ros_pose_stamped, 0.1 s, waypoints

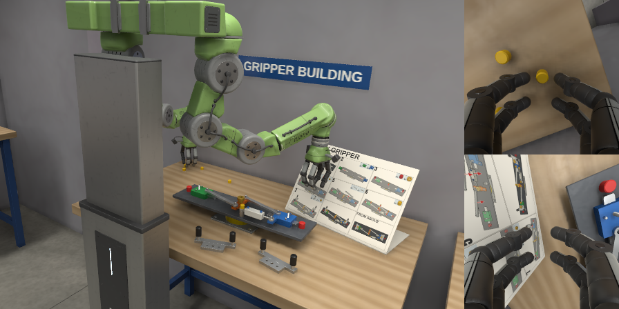R 429 -398 1009, 0 1 -100, -94 34 0, 23, tips 19 -19 147, 18 19 147, -18 19 147, -18 -19 146. L 604 339 871, -1 0 -100, 50 87 0, 28, tips 19 22 147, 18 -22 147, -18 -22 147, -18 22 147. Base. Camera -803 -823 1534, 80 51 -32, 55 -83 4
right_pose: {position: {x: 0.4292, y: -0.3978, z: 1.0094}, orientation: {x: -0.572, y: 0.820, z: 0.002, w: 0.001}}
right_gripper: {position: 0.0226}
right_thumb: {thumb_x: 0.0188, thumb_y: -0.0193, thumb_z: 0.1467}
right_index: {index_x: 0.0184, index_y: 0.0193, index_z: 0.1470}
right_middle: {middle_x: -0.0184, middle_y: 0.0188, middle_z: 0.1466}
right_ring: {ring_x: -0.0184, ring_y: -0.0189, ring_z: 0.1464}
left_pose: {position: {x: 0.6035, y: 0.3392, z: 0.8706}, orientation: {x: -0.257, y: -0.966, z: 0.002, w: 0.002}}
left_gripper: {position: 0.0285}
left_thumb: {thumb_x: 0.0185, thumb_y: 0.0224, thumb_z: 0.1469}
left_index: {index_x: 0.0184, index_y: -0.0221, index_z: 0.1467}
left_middle: {middle_x: -0.0184, middle_y: -0.0222, middle_z: 0.1470}
left_ring: {ring_x: -0.0184, ring_y: 0.0218, ring_z: 0.1465}
base: {forward: 0.0000, left: 0.0000, turn_left: 0.000}

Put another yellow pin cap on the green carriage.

right_pose: {position: {x: 0.4286, y: -0.3983, z: 1.0095}, orientation: {x: -0.578, y: 0.816, z: 0.001, w: 0.002}}
right_gripper: {position: 0.0231}
right_thumb: {thumb_x: 0.0188, thumb_y: -0.0194, thumb_z: 0.1466}
right_index: {index_x: 0.0184, index_y: 0.0194, index_z: 0.1469}
right_middle: {middle_x: -0.0184, middle_y: 0.0180, middle_z: 0.1459}
right_ring: {ring_x: -0.0184, ring_y: -0.0190, ring_z: 0.1464}
left_pose: {position: {x: 0.6033, y: 0.3391, z: 0.8674}, orientation: {x: -0.257, y: -0.966, z: -0.001, w: -0.004}}
left_gripper: {position: 0.0283}
left_thumb: {thumb_x: 0.0185, thumb_y: 0.0215, thumb_z: 0.1463}
left_index: {index_x: 0.0184, index_y: -0.0224, index_z: 0.1466}
left_middle: {middle_x: -0.0184, middle_y: -0.0223, middle_z: 0.1469}
left_ring: {ring_x: -0.0184, ring_y: 0.0214, ring_z: 0.1467}
base: {forward: 0.0006, left: 0.0001, turn_left: 0.000}
